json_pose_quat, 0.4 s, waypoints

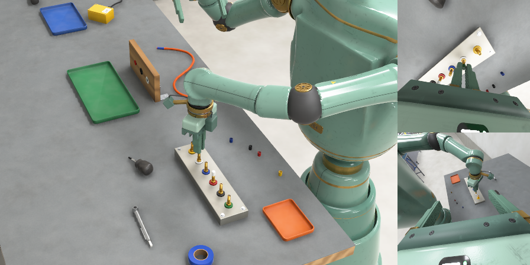R 304 -329 343, 32 82 -48, 94 -35 2, 110. L 453 -130 80, 0 0 -100, -89 -45 0, 9. Camera 1263 976 1238, -46 -63 -63, -81 58 1
{"right": {"position": [0.304, -0.329, 0.343], "rotation": [0.283, -0.706, -0.493, -0.423], "gripper": 0.110}, "left": {"position": [0.453, -0.130, 0.080], "rotation": [0.001, -0.851, 0.526, -0.001], "gripper": 0.009}}

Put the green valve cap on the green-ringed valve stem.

{"right": {"position": [0.304, -0.328, 0.343]}, "left": {"position": [0.453, -0.129, 0.086], "rotation": [0.001, -0.850, 0.527, -0.001], "gripper": 0.008}}
